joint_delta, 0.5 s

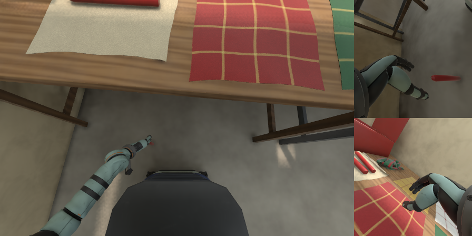R joints 91 97 -32 132 94 -66 84, 573 -184 909, 28 35 -90, 93 16 34, 31, tips 13 17 104, 17 62 105, 4 62 105. L joints 7 23 -24 91 26 -26 -37, 384 181 282, 28 19 -94, -53 85 1, 71, tips 13 3 105, 17 -81 106, 3 -81 106. Torso joints 21. Base. Head 0 46. Camera 311 0 1041, 26 0 -97, 0 -100 0

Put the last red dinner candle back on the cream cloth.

R544510515495548469499501t500500500 L506518491528460500552500t500500500i500500500m500500500 T485 B500500500
